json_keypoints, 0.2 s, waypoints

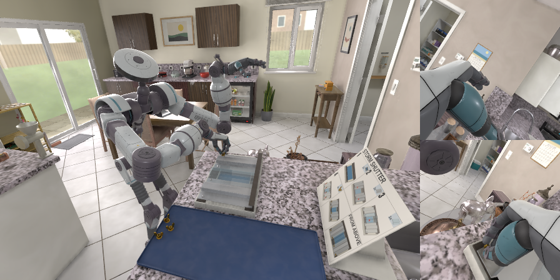R 523 217 67, 9 13 -99, 56 81 16, 4, tips 21 45 153, 33 69 154, 9 70 155. L 654 373 563, 90 -35 -24, -42 -85 -33, 119, tips 21 14 152, 30 -130 154, 6 -130 154. Base. Camera 1141 -798 731, -52 74 -44, 83 56 -5
{"right": {"points": [512.2, 201.6, 185.9, 516.6, 207.7, 65.5, 530.1, 227.3, 69.5], "thumb": [21.2, 44.9, 153.3], "index": [33.0, 69.1, 154.1], "middle": [9.4, 69.8, 154.5]}, "left": {"points": [545.0, 415.4, 592.3, 624.6, 314.3, 540.8, 682.5, 432.2, 586.2], "thumb": [21.4, 13.5, 151.9], "index": [29.9, -129.6, 153.6], "middle": [5.8, -130.1, 154.5]}, "base": [0.0, 0.0, 0.000]}

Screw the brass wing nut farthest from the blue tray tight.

{"right": {"points": [509.4, 207.2, 185.0, 515.6, 211.6, 64.7, 532.3, 226.0, 68.2], "thumb": [21.3, 46.1, 153.1], "index": [33.0, 69.2, 154.1], "middle": [9.1, 68.4, 153.3]}, "left": {"points": [545.2, 415.7, 592.2, 624.8, 314.5, 540.6, 682.7, 432.4, 586.0]}}
